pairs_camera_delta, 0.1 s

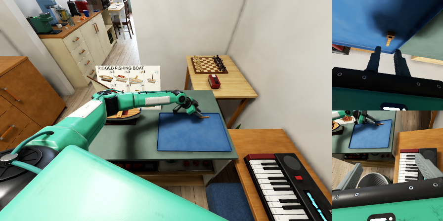R 530 128 220, -30 -8 95, 95 -7 30, 110. L 218 18 828, 71 45 53, -4 -74 67, 28. Base. Head 23 48. Camera 686, 0 -67 -74

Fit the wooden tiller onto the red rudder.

R: position x=+0 y=+0 z=+0 rotation rx=+0.0 ry=+0.1 rz=+0.0 | L: position x=+7 y=+6 z=+9 rotation rx=+0.0 ry=-0.8 rz=+0.0 | base forward=+0 left=+0 turn_left=+0.0
